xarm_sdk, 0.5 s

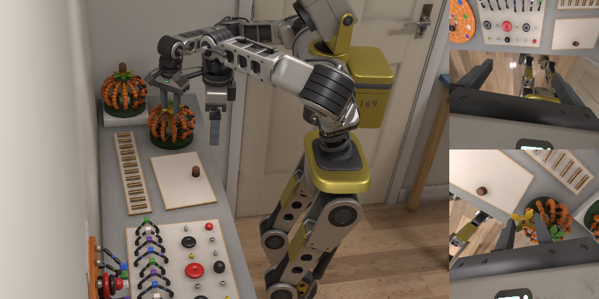R 462 -187 190, 0 1 -100, 87 -50 0, 34. L 336 225 408, 0 0 -100, 0 -100 0, 110. Base. Camera 373 1330 1160, -5 -80 -60, -100 2 5
right.set_servo_cartesian([462.4, -187.2, 189.9, 180.0, -0.4, 59.9])
right.set_gripper_position(260)
left.set_servo_cartesian([336.1, 224.6, 407.7, 180.0, -0.1, 0.1])
left.set_gripper_position(850)
base.move(0.0, 0.0, 0.0)

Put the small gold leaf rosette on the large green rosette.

right.set_servo_cartesian([465.9, -288.6, 184.1, 180.0, 0.2, 55.0])
right.set_gripper_position(0)
left.set_servo_cartesian([336.0, 224.5, 407.8, 180.0, -0.1, 0.1])
